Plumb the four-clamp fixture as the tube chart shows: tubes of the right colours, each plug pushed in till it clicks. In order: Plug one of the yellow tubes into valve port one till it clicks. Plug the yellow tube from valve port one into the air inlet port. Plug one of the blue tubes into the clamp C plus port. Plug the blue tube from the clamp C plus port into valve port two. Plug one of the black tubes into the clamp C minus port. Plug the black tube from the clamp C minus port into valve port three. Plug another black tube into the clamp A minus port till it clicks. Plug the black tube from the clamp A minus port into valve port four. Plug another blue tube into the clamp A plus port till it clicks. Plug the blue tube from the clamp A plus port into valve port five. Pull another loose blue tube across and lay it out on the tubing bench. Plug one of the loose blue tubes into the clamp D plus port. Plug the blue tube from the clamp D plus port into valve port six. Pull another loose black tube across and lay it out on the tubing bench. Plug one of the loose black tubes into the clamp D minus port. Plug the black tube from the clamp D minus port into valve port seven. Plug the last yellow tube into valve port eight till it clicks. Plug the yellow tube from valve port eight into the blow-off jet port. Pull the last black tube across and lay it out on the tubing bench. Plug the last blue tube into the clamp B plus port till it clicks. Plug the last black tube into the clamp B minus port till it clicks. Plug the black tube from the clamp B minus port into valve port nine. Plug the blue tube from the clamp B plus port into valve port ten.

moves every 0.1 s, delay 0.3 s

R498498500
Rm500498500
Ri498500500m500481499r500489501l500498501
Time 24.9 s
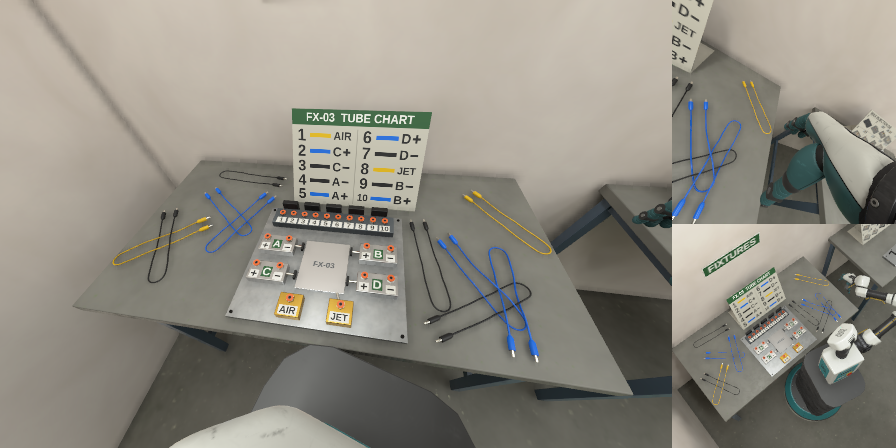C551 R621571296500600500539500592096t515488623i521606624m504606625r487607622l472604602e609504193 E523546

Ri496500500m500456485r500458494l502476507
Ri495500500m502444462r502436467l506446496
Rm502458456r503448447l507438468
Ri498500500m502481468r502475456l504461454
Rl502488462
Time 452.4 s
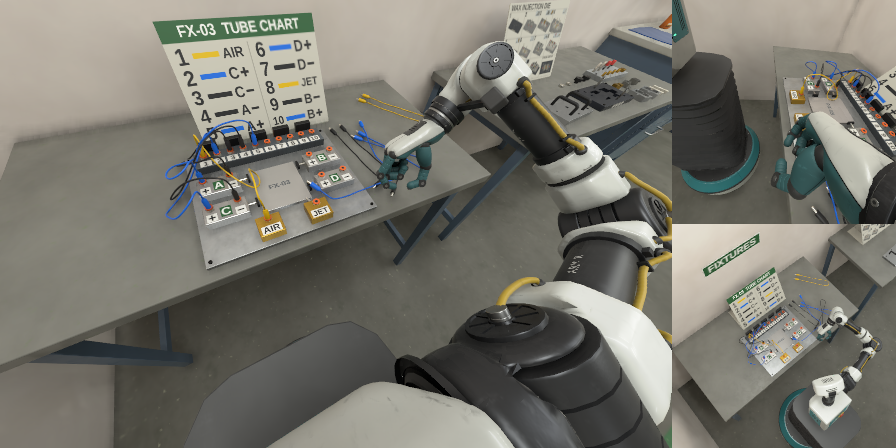C557 R541582329506589455400505496010t518529607i518565608m506544574r490540566l479539559e608558292 E473548

R494489510515507492500
R492491513519510490500
R490493516521513489500
R488496519521515491500
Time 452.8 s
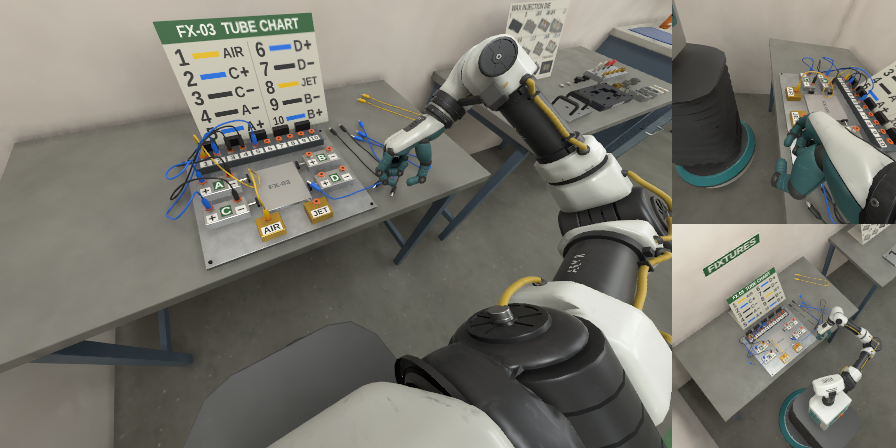C557 R540581331510592462401511500010t518529607i518565608m506544574r490540566l479539559e607558293 E473548

R487497522520517494500
R486498524519520496500
R485498524516523500500
R485500524514525502500
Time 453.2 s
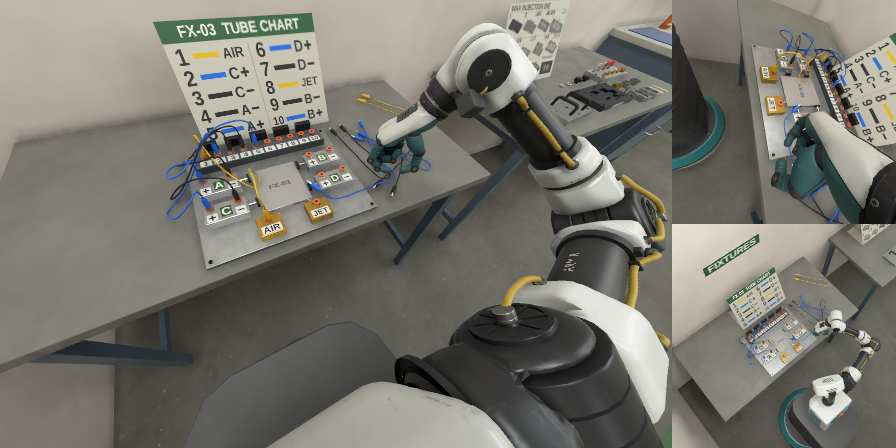C557 R536579341518598489406521528010t518529607i518565608m506544574r490540566l479539559e605561295 E473548

R488507521511526504500
R489515518509526506500
R492527513507526507500
R494536509505526508500
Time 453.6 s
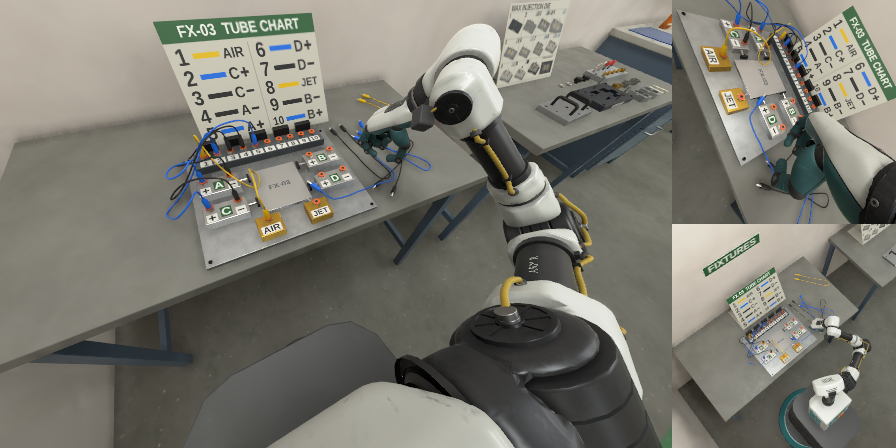C557 R531580351515599502421510561010t518529607i518565608m506544574r490540566l479539559e594579299 E473548

R497539505503523508500
R498537503500519507500
R499531501497512505500
R498524500496506503500
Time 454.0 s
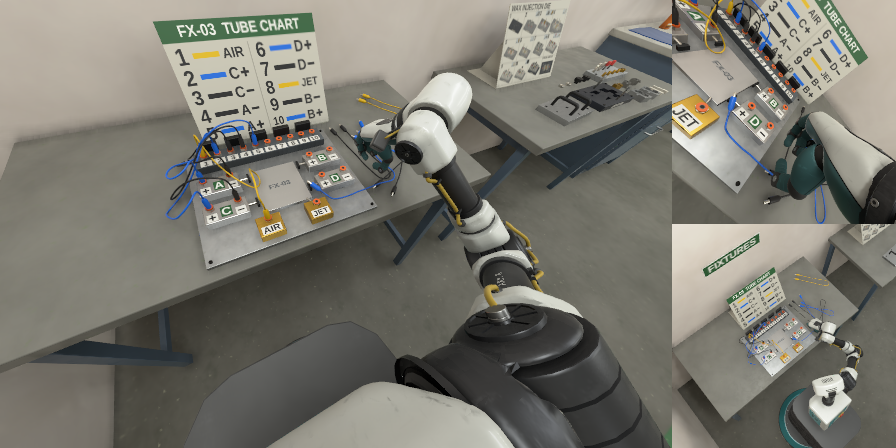C557 R528591356506600506444499583010t518529607i518565608m506544574r490540566l479539559e588592295 E473548

R499514500496502501500
R499506499
R499501499
hold
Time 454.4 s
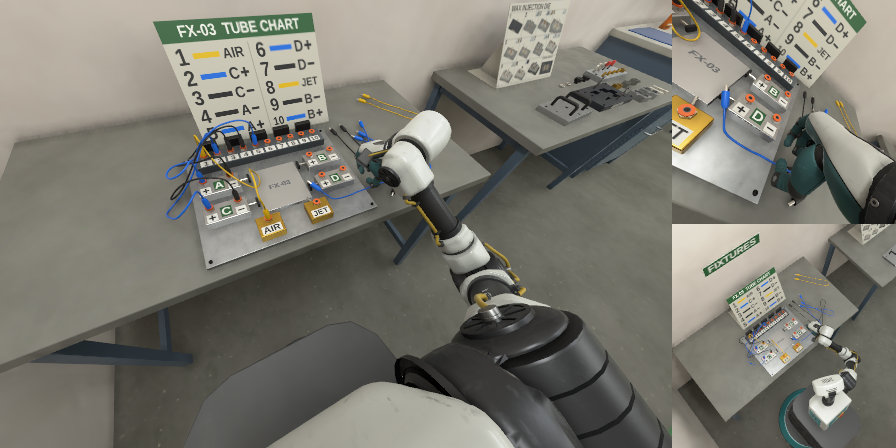C557 R528604357500600501458499591010t518529607i518565608m506544574r490540566l479539559e582603287 E473548

hold
hold
R499505499t500503499i500497499
R499512499t501510496i502491496m500500498r500501498l500501499
R499516499t500504498i500496498m500499500r500501500l500501500
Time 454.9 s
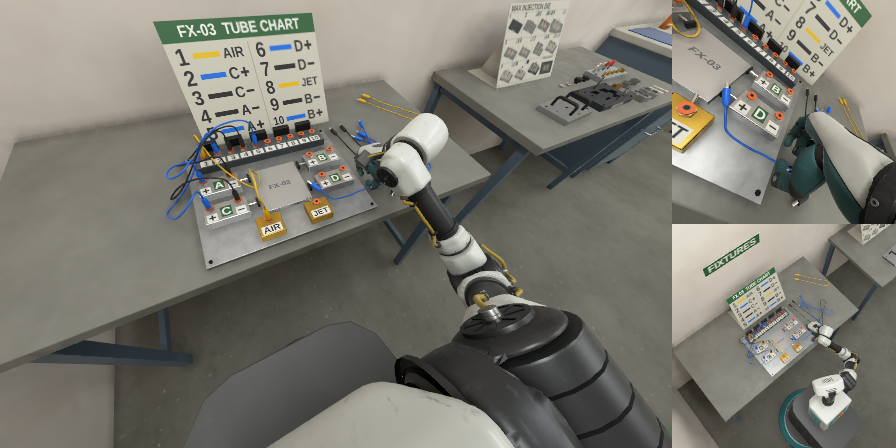C557 R528605357500600500458500591010t518529607i518565608m506544574r490540566l479539559e582603287 E473548

R500515499t501510496i502491496m500500498r500501498l500501498
R500513499t500498501i500500501m500500501r500500501l500500501
R499511499t500504499i501494499m500500498r500500498l500500499
R499508499t499494503i498506503m500500502r500500502l500500501
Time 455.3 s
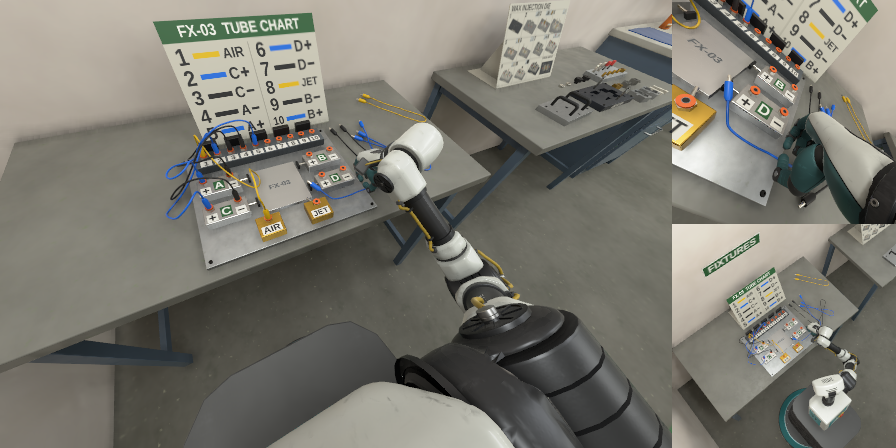C557 R528611357500600500458500591000t518536604i519559605m506543573r490541565l479540559e581606283 E473548

R499505498t499501502i499498502l500500501
R499503499i500498502
R499501499t500503501i501496501
Rt500503500i500495500
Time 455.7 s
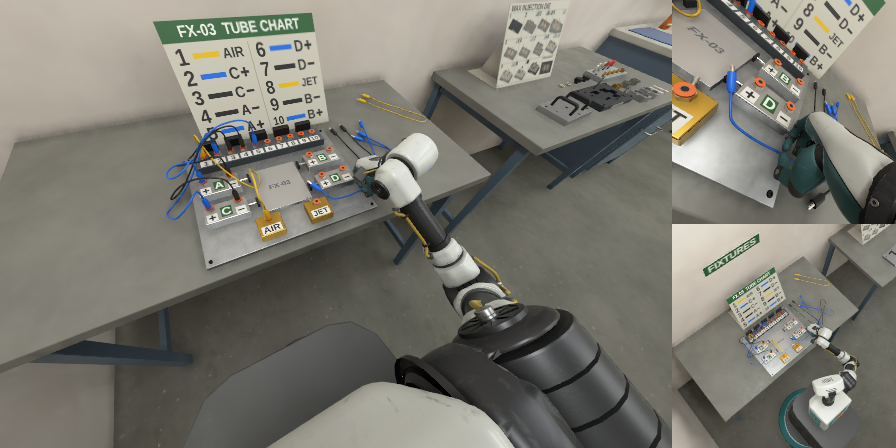C557 R528615357500600500458500591001t518535605i518558607m506543574r490541566l479540559e581608281 E473548

Rt500504500i500496500
Ri500495499
Rt500504500i501495499
Rt500505499
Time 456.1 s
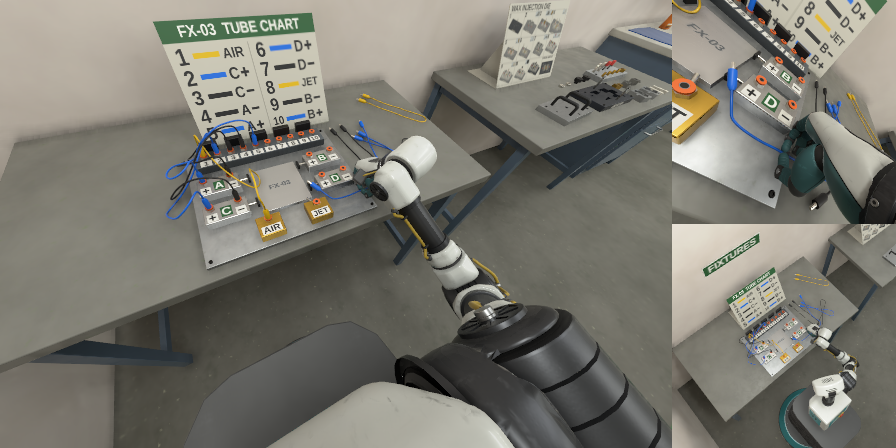C557 R528616357500600500458500591000t517538606i519553608m506543574r490541566l478539559e580609281 E473548

Rt501505497i501495497r500500499
Rt502514491i503487491m500500497r500500497l501500498
Rt504522484i505480484
R499497499t503519487i504483487m500500497r500500497l501500497
R499494499t503518488i504484488m500500497r500500497
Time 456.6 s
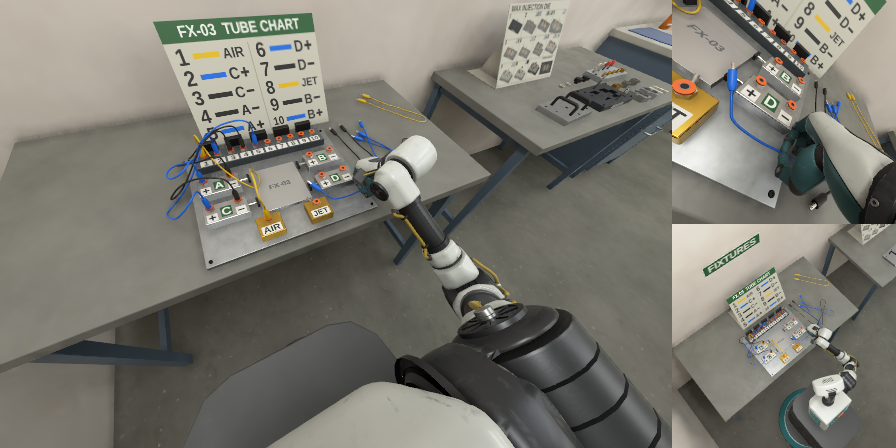C557 R528615357500600500458500591000t517539608i519553609m506543574r490541566l478539559e580609281 E473548

R499489499t502516490i503486490m500500497l500500498
R500485499t501512493i502489493m500500497r499500497l500500498
R500483499m500500497l500500498
R499483499m500500497r500500497l500501498
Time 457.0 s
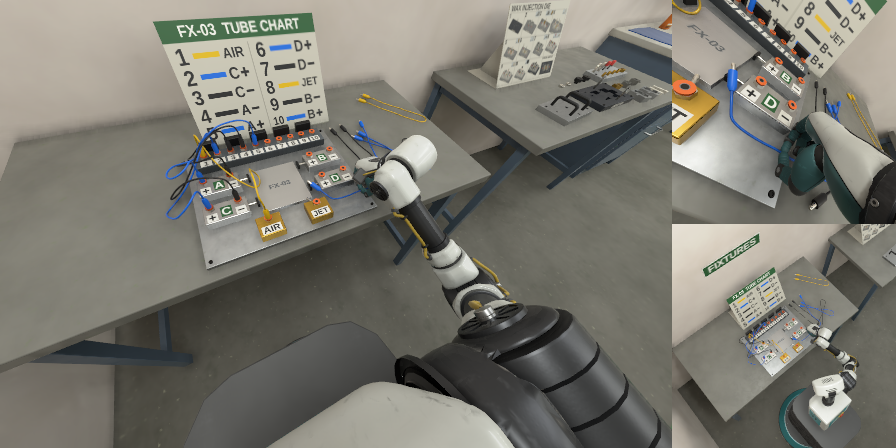C557 R528615357500600500458500591000t517540607i519552608m507544571r491541562l479540557e580609281 E473548

R499488499m500500497r500501497l500501498
R499494499t501512492m500500497l500501498
Rr500501498l500501498
Rm500501498r500501498l500501498
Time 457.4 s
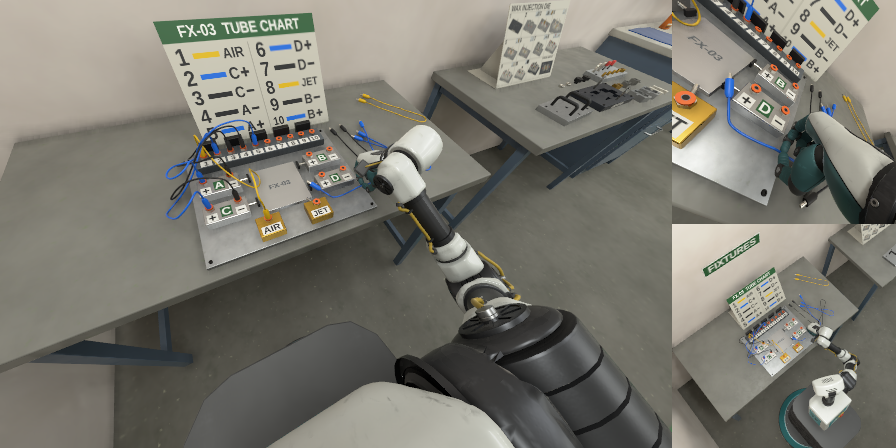C557 R528608357500600500458500591000t518539608i520552609m507544566r490540559l479540554e582605285 E473548

hold
Rm500501499r499501499
R497492498502500500500r499501500
R494480498505498501500
R489464498507496502500r500501500
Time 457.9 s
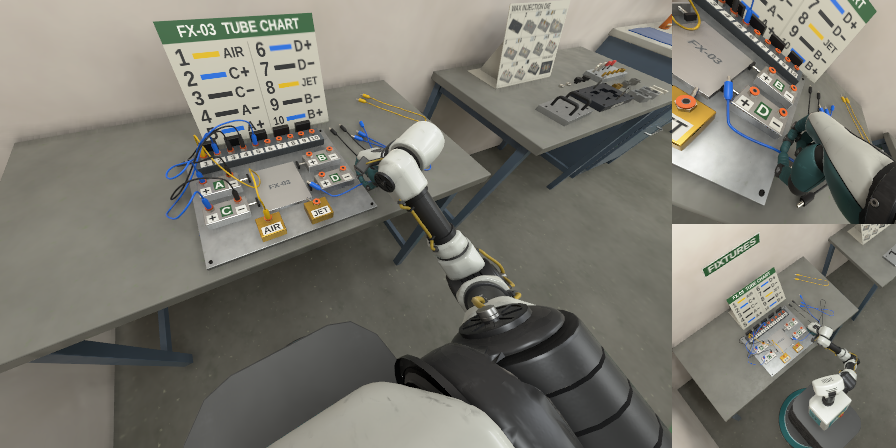C557 R528608357500600500458500591000t518539607i520552609m507545563r490542556l478542551e582605285 E473548

R485450499506494503500
R483440502506493505500
R483435505507494506500
R489436511511498507500
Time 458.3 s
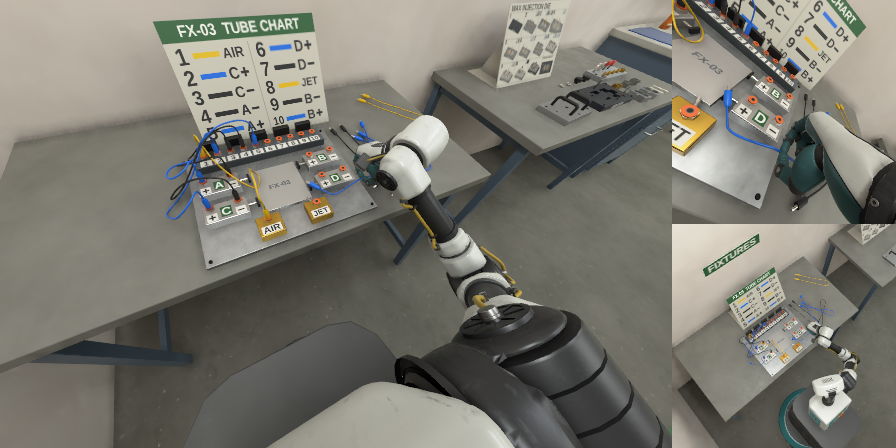C557 R525599357498600507454493589000t518539607i520552609m507545563r490543556l478542551e580602290 E473548

R497443519517505509500
R505453530520511510500t501513491i502488491
R511467539519515510500t501515491i502487491
R514480549513517511500t502517489i503485489
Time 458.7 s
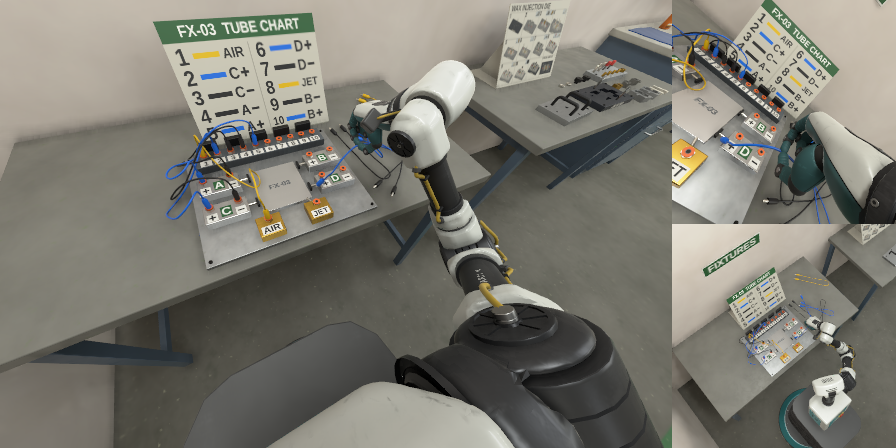C557 R520573361489597519451478584000t518539607i520552609m507545563r490543556l478542551e576594302 E473548

R517489559505518512500t503519487i504483487
R519495564499517513500t503521485i504482485
R520498565496517513500t504522483i505480483
R520499564496517513500t504523482i505479482
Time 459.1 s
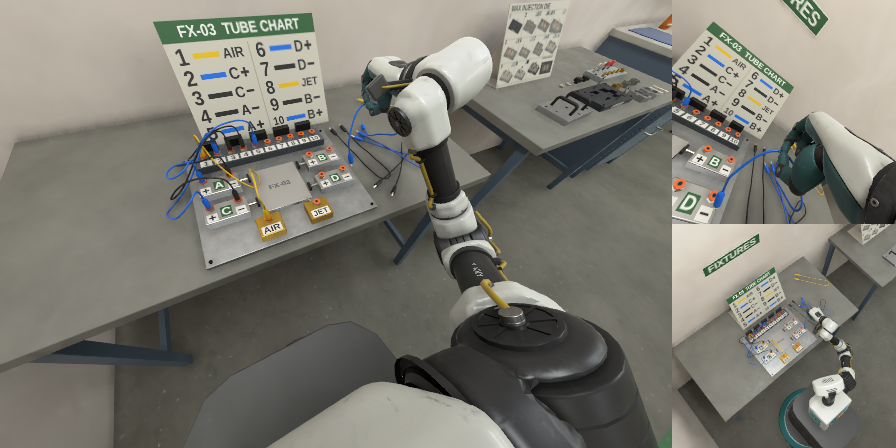C557 R524561379482589542474454585000t517540607i519552608m507545563r490543556l478542551e569595305 E473548

R520500564497516513500i505479483
R519500564499516512500
R519501562500515511500
R518504558501514510500
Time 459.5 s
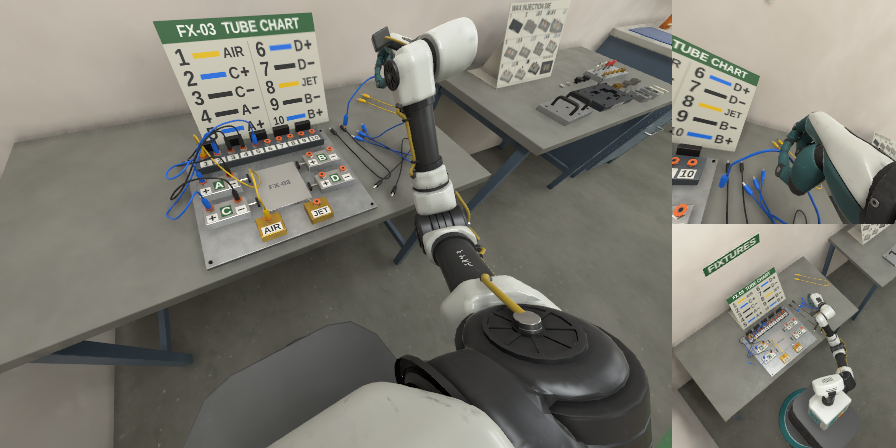C557 R531560402476587542499457590000t517540607i519552608m507545563r490543556l478542551e560590312 E473548

R517508552502513508500
R515513547503511507500
R513524537501510505500
R513536526498508503500
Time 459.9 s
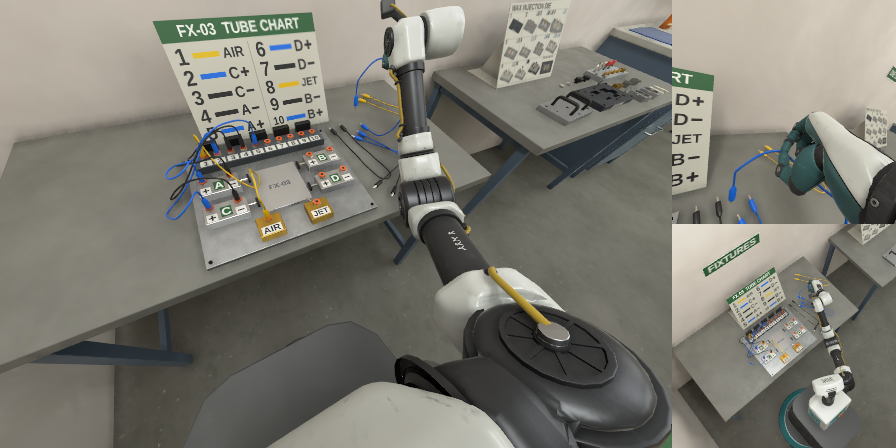C557 R540561431469583546526461588000t517540607i519551608m507545563r490543556l478542551e548576322 E473548

R515544515495507500500
R522550501493506494500
R527554487490506490500
R531551475485506489500
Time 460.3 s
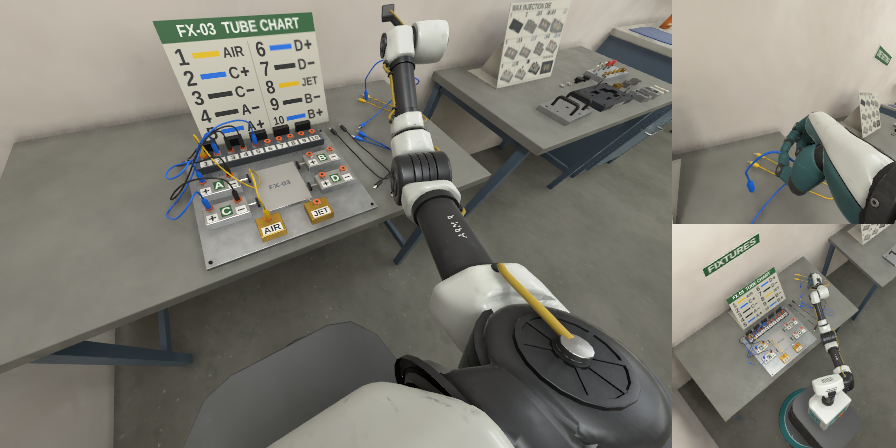C557 R546572445470582549539464585000t517540607i519551608m507545563r490543556l478542551e544567325 E473548

R532545468481506490500
R533542464479505490500
R531541464479505491500
R528536467482505493500
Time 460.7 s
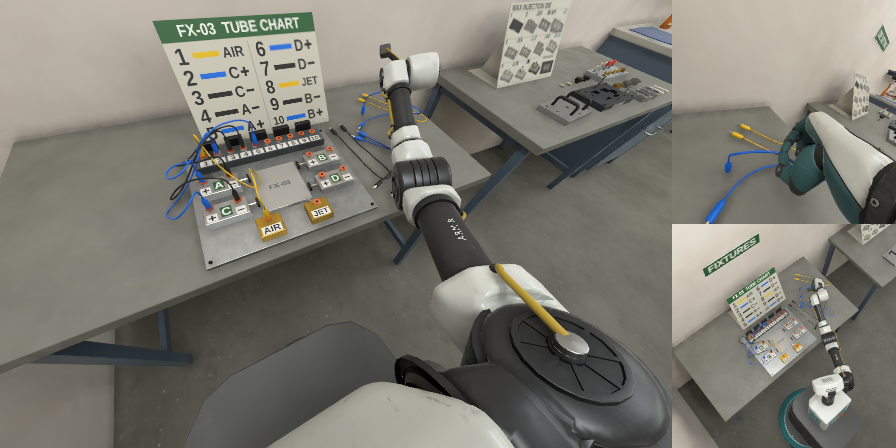C557 R558594440484592536542474587000t517540607i519551608m507545563r490543556l478542551e548575322 E473548

R524530472485505494500
R518522478488504496500
R512513484492502497500
R506507490496501498500
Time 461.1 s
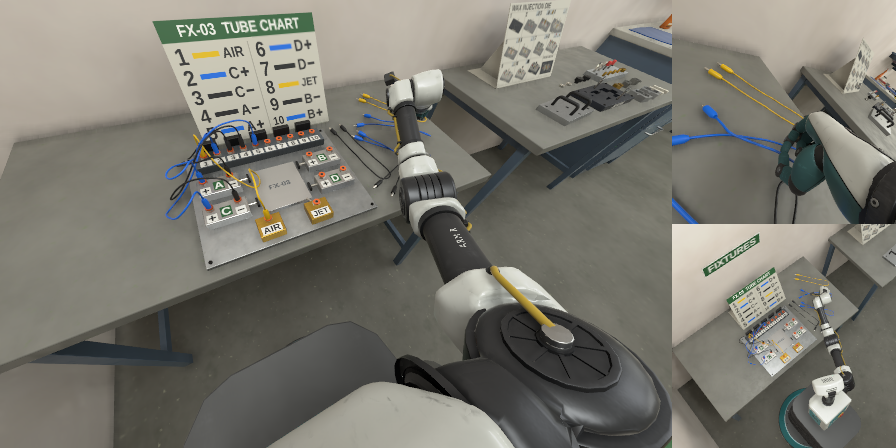C557 R570611426496599510547493588000t517540607i519551608m507545563r490543556l478542551e552580319 E473548

R503502494498501499500
R501499497
hold
hold
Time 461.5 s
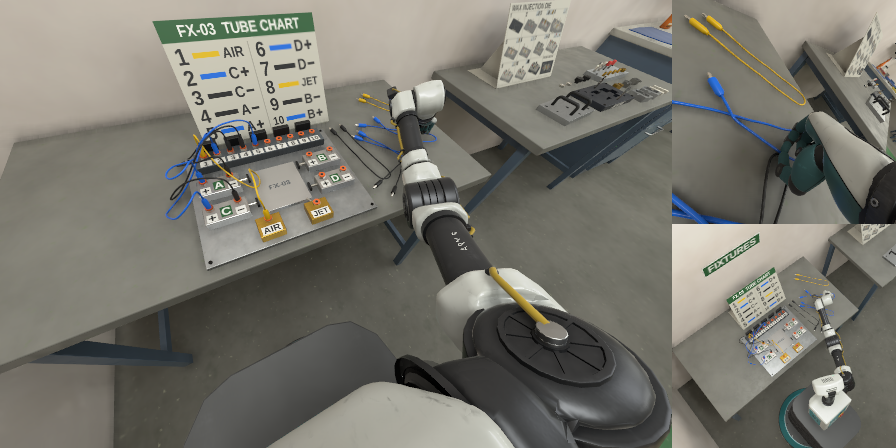C557 R575617420500600501549499587000t517540607i519551608m507545563r490543556l478542551e553581319 E473548

hold
hold
hold
R499499498t504523483
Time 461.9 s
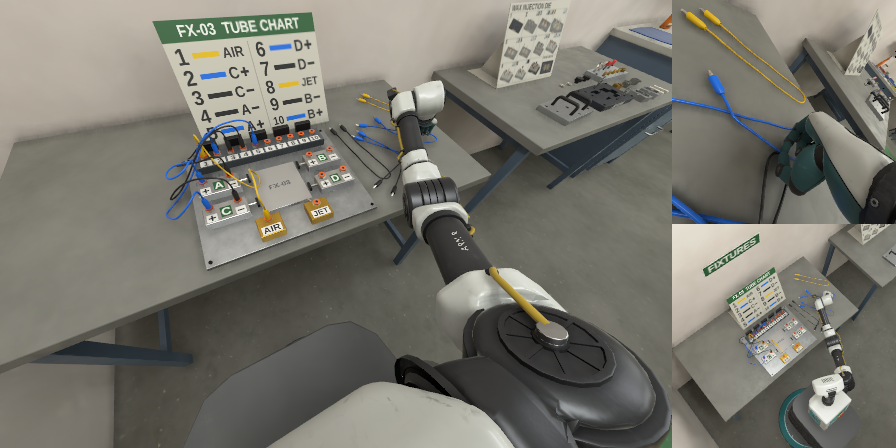C557 R575617420500600500550500587000t517540607i519551608m507545563r490543556l478542551e553581319 E473548

R499500498t502513493i502489493m500500502r500499502l500499501
Rt499490506i498513506m500499504r500499504l500499503
Rt496472509i496530508m500499509r500497507l501497506
R500498498t497471508i496536508m500500508r500498508l501498507
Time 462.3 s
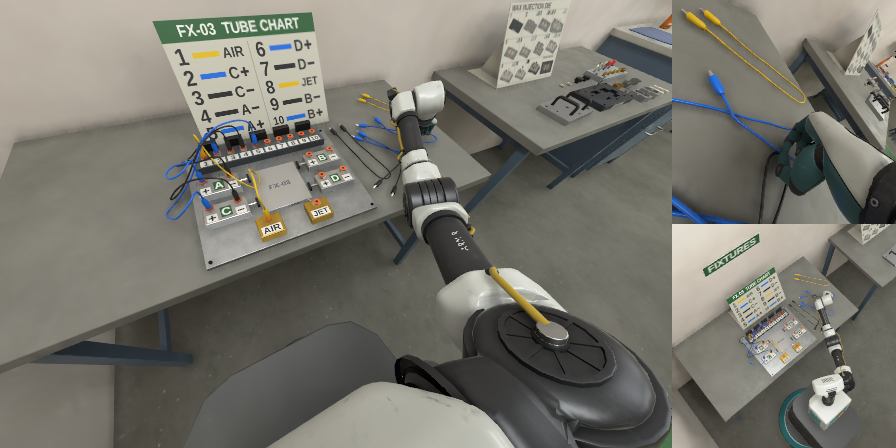C557 R575617420500600500550500587000t517540607i519551608m507545563r490543556l478542551e553581319 E473548

R500499498t496472504i496530504m500500506
R500501498t498477500i498519501m500500504r500500502
R499500498t498482499i499511500r500500501l500500501
R499497497t499487500
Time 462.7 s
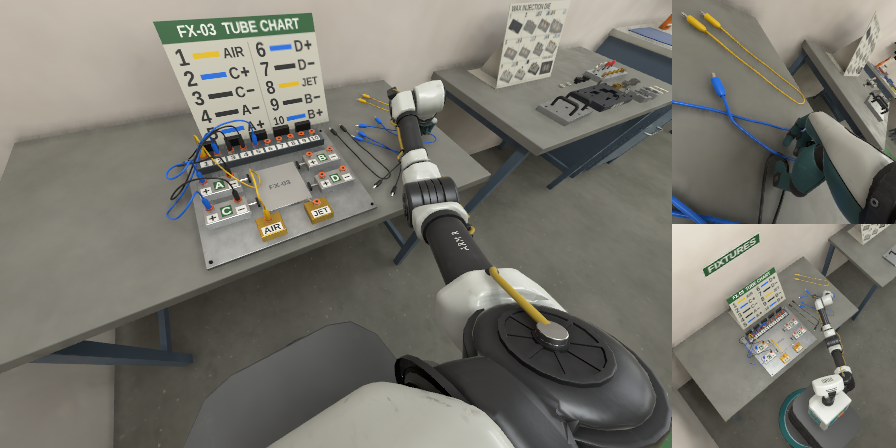C557 R575616421500600501550499587022t514522615i516575616m507544571r490540563l479539557e553580319 E473548

R499494497t500494500i500503501
R500491498t503507501i500499501
R500487498t503511501i501493501
R499485498t502510501i501492500
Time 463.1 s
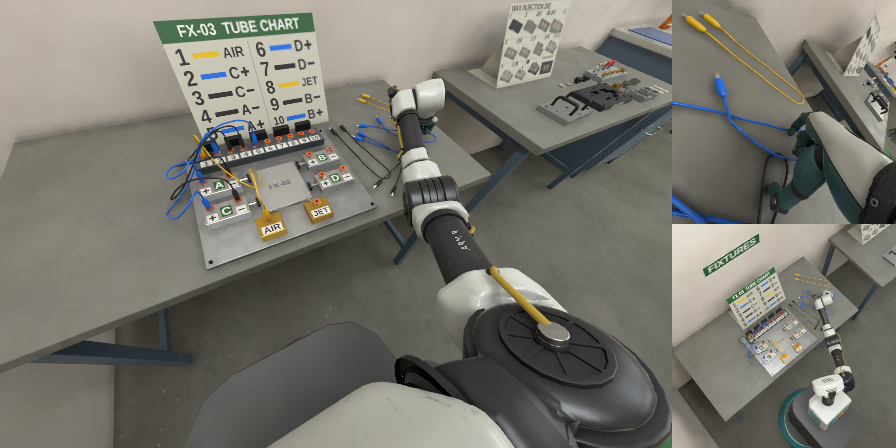C557 R575615420500600500550500587056t512498615i514594617m507544574r490540566l478539559e553580319 E473548

R499485498t501505500i501493500
R499484498t500502500
R500483498
R500481498
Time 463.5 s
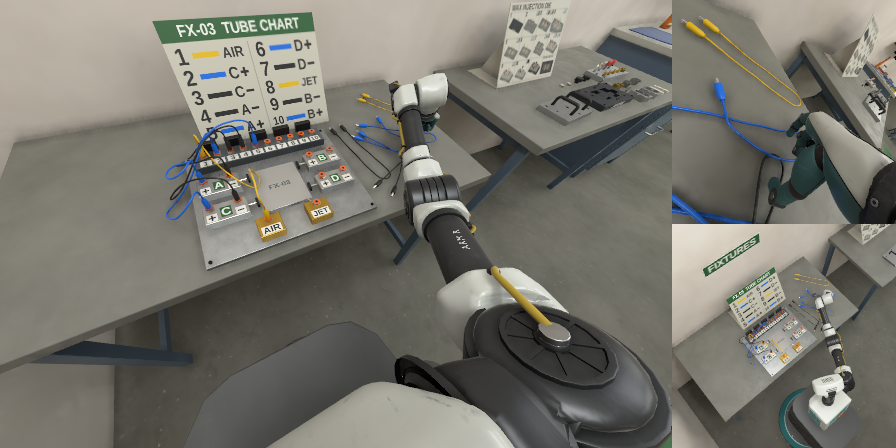C557 R575611420500600500550500587043t515507616i515587617m507544574r490540566l478539559e553579320 E473548

R500481498
R499482498
R499485498
R499489498
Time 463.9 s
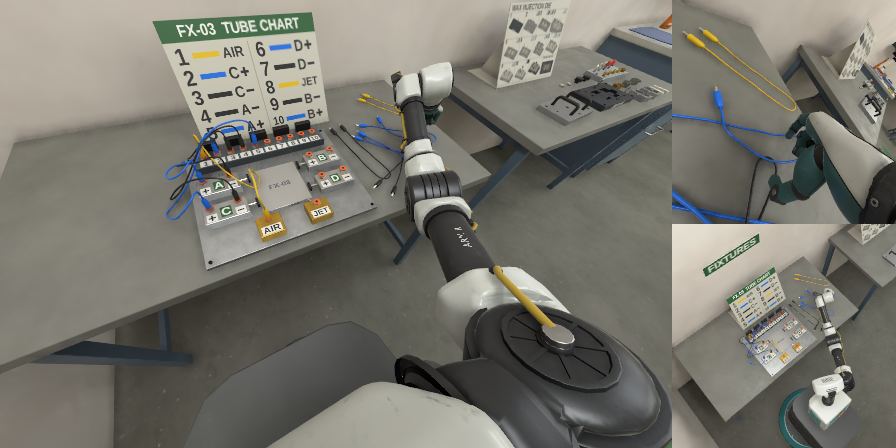C557 R575606420500600500550500587040t515509616i515585617m507544574r490540566l478539559e553577320 E473548

R500492498
R500495498
hold
hold
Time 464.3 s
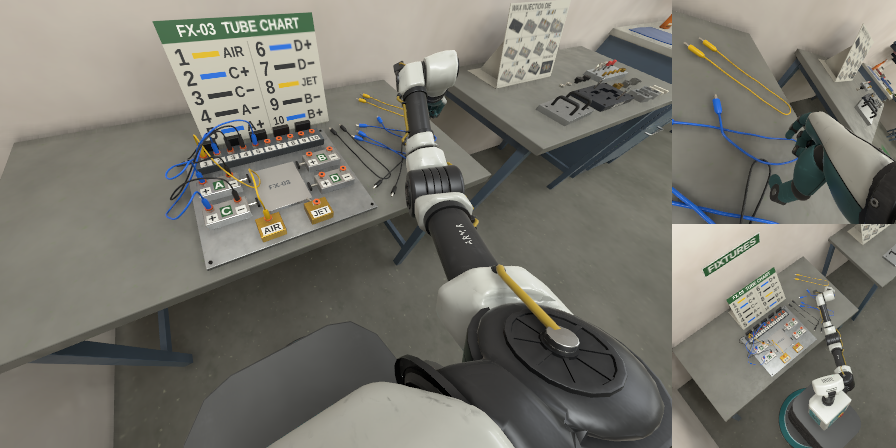C557 R575601420500600500550500587040t515509616i515585617m507544574r490540566l478539559e553575321 E473548

hold
hold
hold
hold
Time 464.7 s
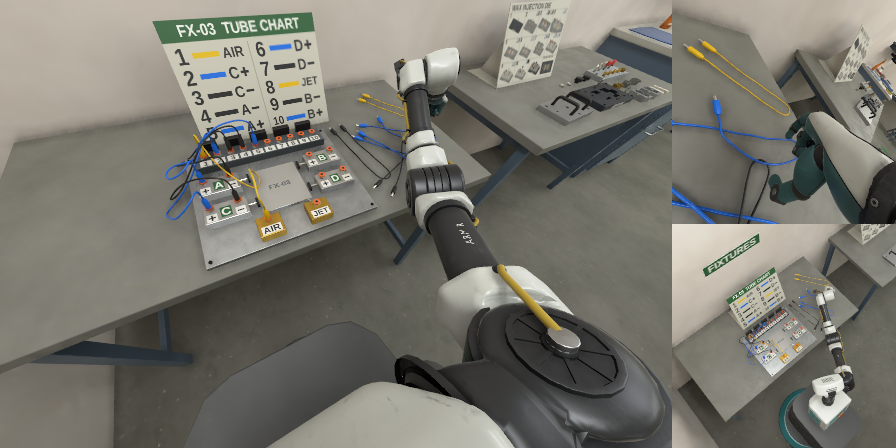C557 R575600420500600500550500587040t515509616i515585617m507544574r490540566l478539559e553574322 E473548

R499498497
hold
hold
hold
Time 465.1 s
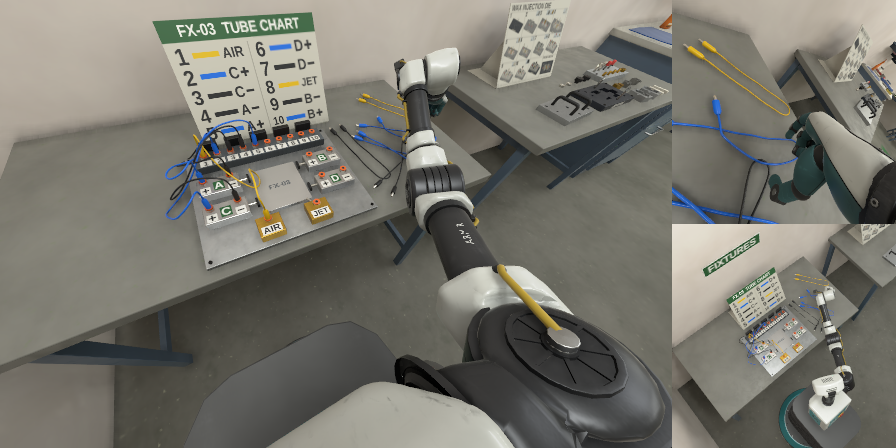C557 R575600420500600500550500587040t515509616i515585617m507544574r490540566l478539559e553575322 E473548

R500485498t501509491i501488490
R499473498500499499500t502512490
R500463497499493497500t501511492i501490492
R500463496497486495500t501508497i501493498
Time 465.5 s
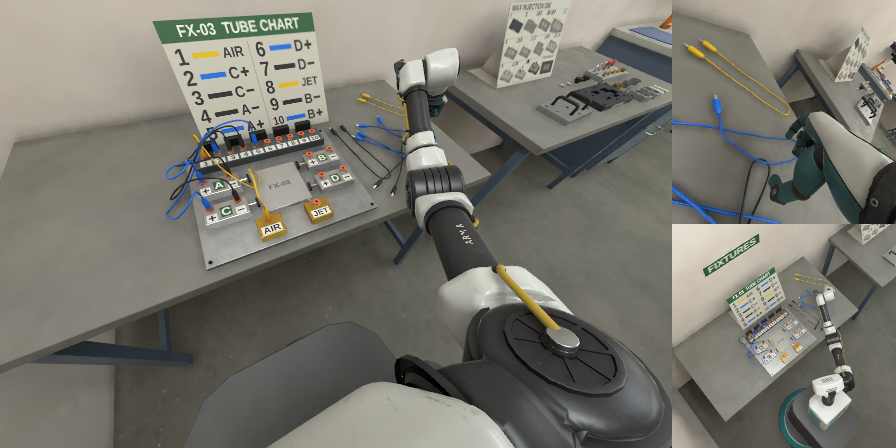C557 R575600420500600500550500587040t515509616i515584617m507544574r490540566l478539559e553574322 E473548

R501470496497484495500t501509499
R501479497498486495500i501495500
R501489497499492497500t500500499i500498499
Rt500503497i501490496m500500498r500501498l501501499
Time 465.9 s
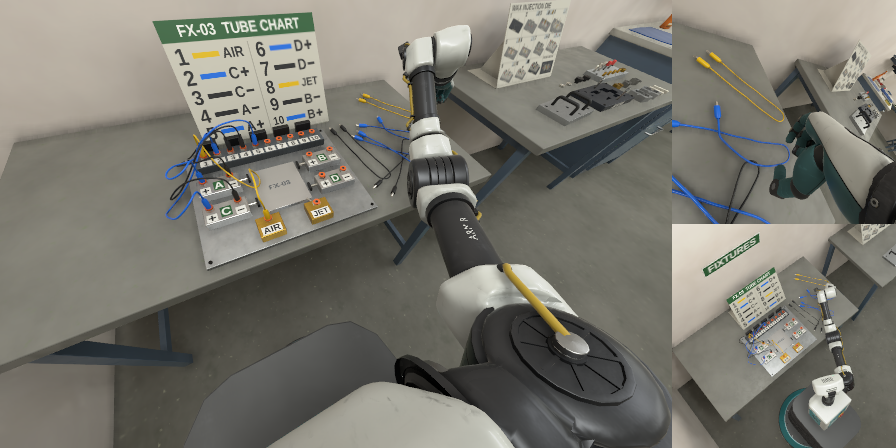C557 R575588419504600498541500591021t516521607i517571608m507544575r490540566l478539559e553569324 E473548

Rt500499500i500498500m499500500r500500501l501500500
Rt501502501r500500501
Rt501505500i501497500m500500499r500500499
Rt500501501i500502501m500500501r500501500 B501496505
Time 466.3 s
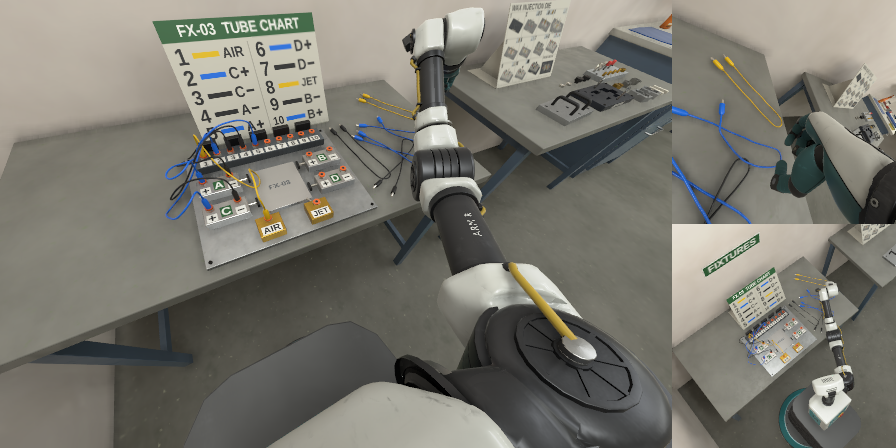C557 R576583419509600497529500596013t517527606i518565607m507544574r490540565l478539559e553566324 E473548

Rr500500501 B503486518
R500499500m500500501r500500501 B507473535
Rt500499500 B510462550
B512456559
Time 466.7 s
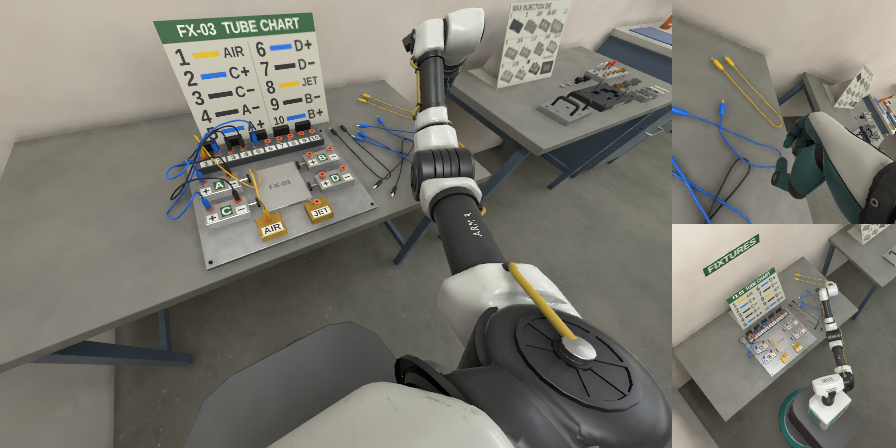C557 R576582419509600497529500596008t518530606i518563607m506544574r490541565l479539559e554566326 E473548

B513455560
B511460552
B508470540
B504485521
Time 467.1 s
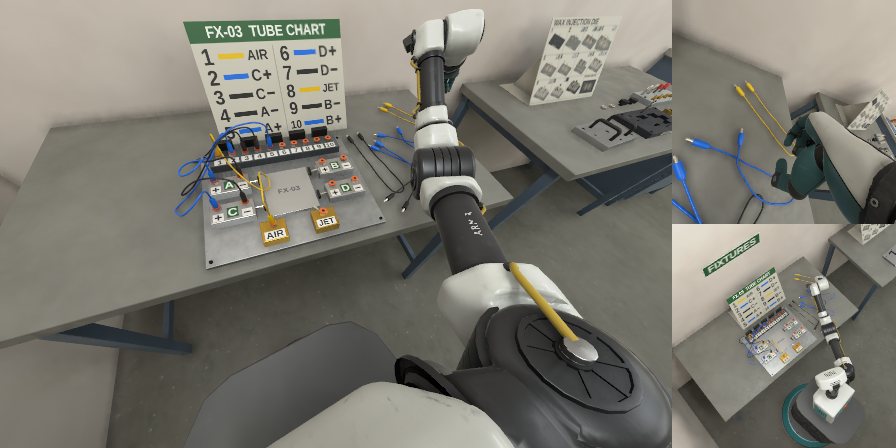C557 R576583419508600497529501596010t517529606i518565608m506544574r490540566l479539559e553566325 E473548

hold
hold
hold
hold
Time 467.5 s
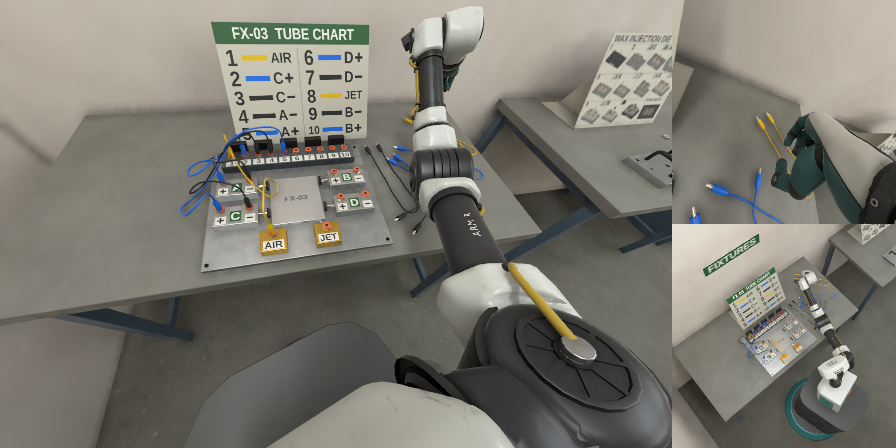C557 R575583418509600496529501596010t517529606i518565608m506544574r490540566l479539559e552567323 E473548

hold
hold
hold
hold
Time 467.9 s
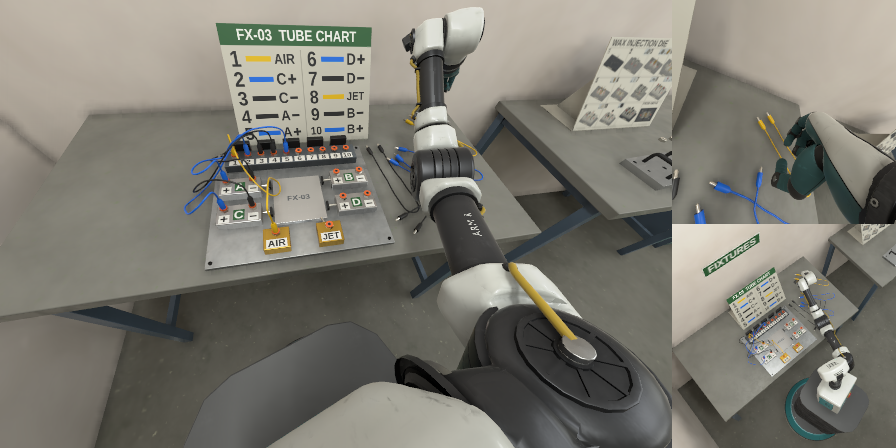C557 R576583419509600497529500596010t517529606i518565608m506544574r490540566l479539559e553566325 E473548

hold
hold
R500494498500495498500
R501489497499488496500
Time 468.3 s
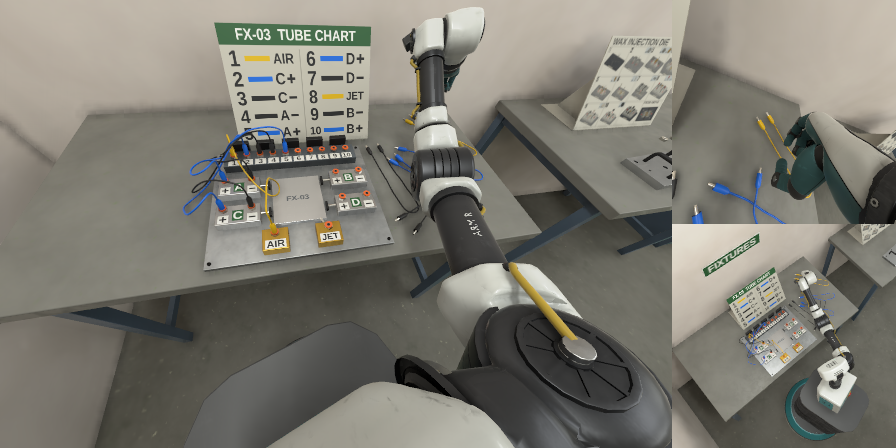C557 R576583419509600497529500596010t517529606i518565608m506544574r490540566l479539559e553566324 E473548

R503486495499481493500
R504488494499476491500
R504492493500473490500
R505495493501472490500
